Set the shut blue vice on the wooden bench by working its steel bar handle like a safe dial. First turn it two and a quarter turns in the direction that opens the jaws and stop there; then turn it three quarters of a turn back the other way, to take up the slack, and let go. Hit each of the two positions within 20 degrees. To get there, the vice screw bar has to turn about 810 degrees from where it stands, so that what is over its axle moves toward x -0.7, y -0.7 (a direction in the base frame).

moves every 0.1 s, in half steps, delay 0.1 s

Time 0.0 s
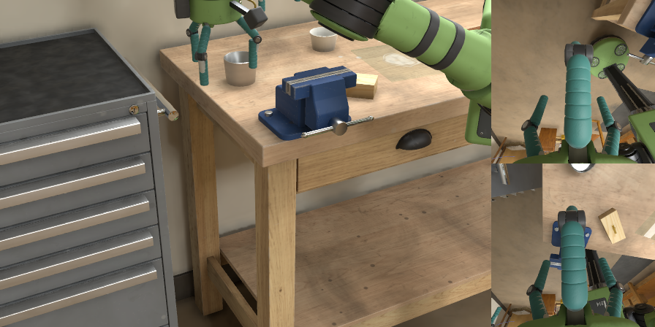C530 R509608612500600500534500594102e576563628 L484607519500600500534500594102e529562468

hold
R500502500 L500502500
Re500494504 Le498494498
Re502488508 Le496488494
Re501480510 Le496480492
Re501478512 Le494478492
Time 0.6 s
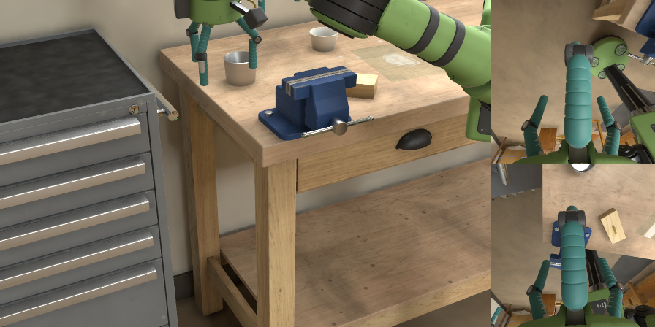C530 R509608612500600500534500594102e576562628 L484607519500600500534500594102e529561467

Re501474512 Le494474492
Re499474512 Le494474492
Re499474512 Le494474492
R500500500e499476510 L500500500e494478494
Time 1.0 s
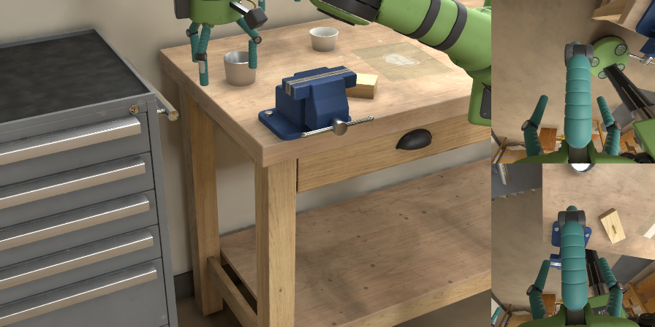C530 R509608612500600500534500594102e576557631 L484607519500600500534500594102e528556466

Re500480508 Le496482494
R500498500 L500498500
R500498500
L500500500
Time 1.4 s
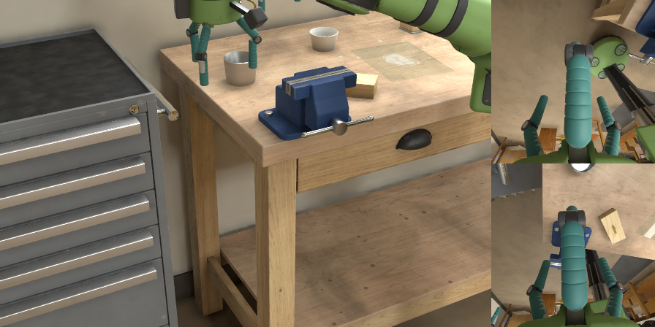C530 R509608612500600500534500594102e576554632 L484607519500600500534500594102e527553464

hold
hold
L510504507516500503460
R500500500 L521512511532500504460
L533522516544500505460
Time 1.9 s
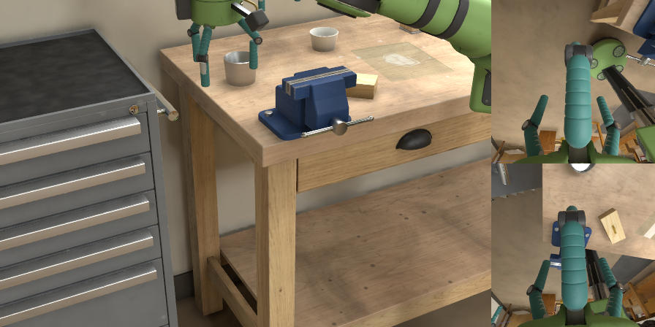C530 R509608613500600500534500594102e576554632 L485607520499600505534495594096e528553463

L541526518544500505460
L547530523544500503460e527542421
L552532527544500503460e530542426
L560538532544500501466
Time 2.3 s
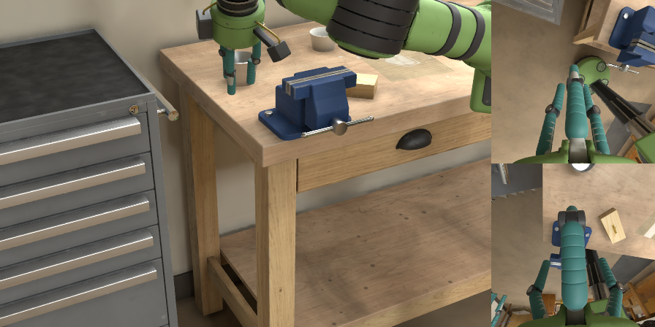C530 R509608612500600500534500594102e576554632 L493612524496594533534470589023e532560448

L564540532544498499500
L568540532542498497500
L570540530542498497500
L572542532540498496500
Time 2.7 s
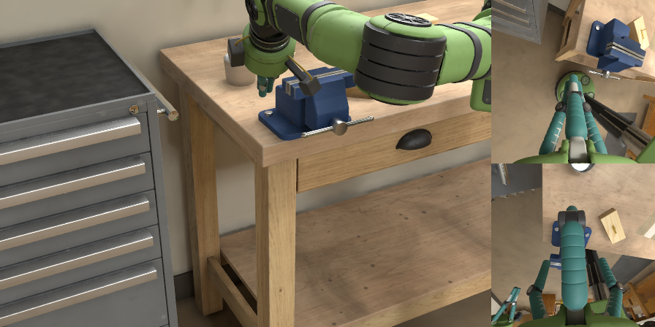C530 R509608612500600500534500594102e576553632 L505620530495582558533447578002e538570436

L574542532540498496500
L574542532540498494500
L574540530541498492500
L572538528539496492500
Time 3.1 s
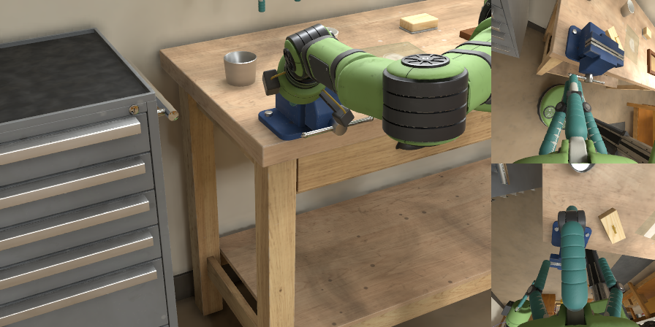C530 R509608612500600500534500594102e576553632 L519627536496564577531427562002e544579428

L573536526539496492500
L571532524537494490500
Re500500502 L569530522537494490500e508540494
Re500502502 L567526518537494490500e506546498
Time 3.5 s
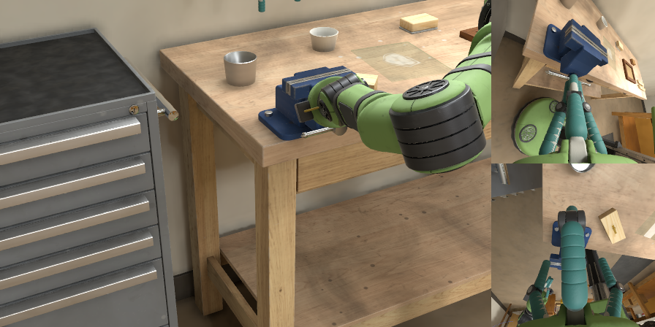C530 R509608612500600500534500594102e576553632 L532634541496543590525413543002e548586425

L563522516539494490500e506552504
L557518513539492490500
L551514511539490490500
L542510506537488490500
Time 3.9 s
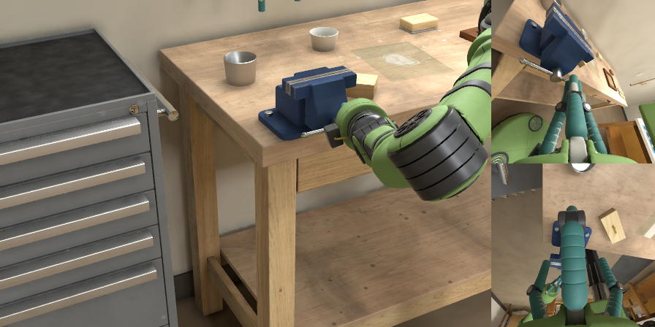C530 R509608612500600500534500594102e576553632 L543638544493519598518404520002e549594426

L532506504535488490500
L520502501524492493500
hold
hold
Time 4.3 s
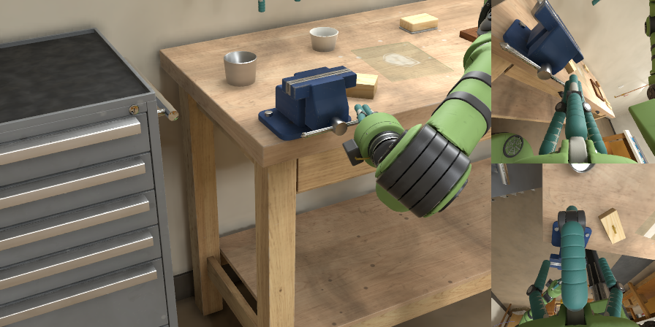C530 R509608612500600500534500594102e576553632 L549639545487500599512401502002e547602429

hold
L497502516500500492500
L496504534503500484500
L499508558503500478500
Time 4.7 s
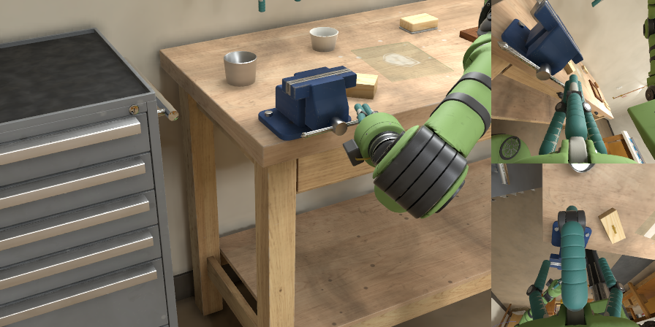C530 R509608612500600500534500594102e576553632 L549639547487500599509400501002e546603430

L502514570501500476500
L510518569501500476500e460546568
L517526557501500478500
L522534539501500478500
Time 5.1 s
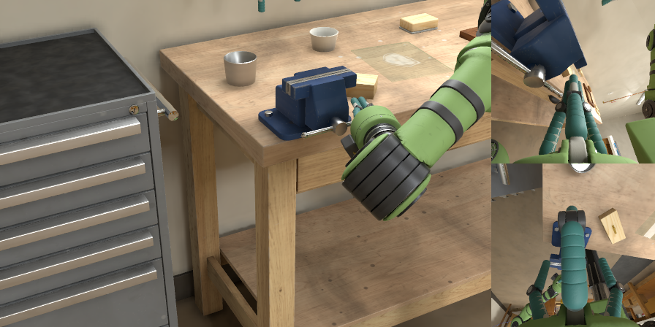C530 R509608613500600500534500594102e576553632 L549642559488500599494400499002e539611440

L523542525501500480500
L519552511501500486500
L514560505
L500574498
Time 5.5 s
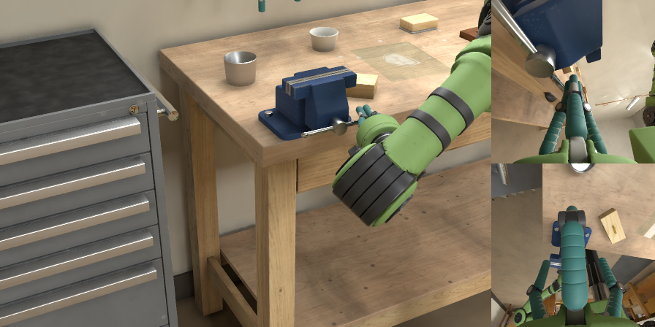C530 R509608612500600500534500594102e576553632 L553649563487499599483401497002e537619448

L485586491e501522522
L459586480e493504516
L434576470
L410550461496500498500
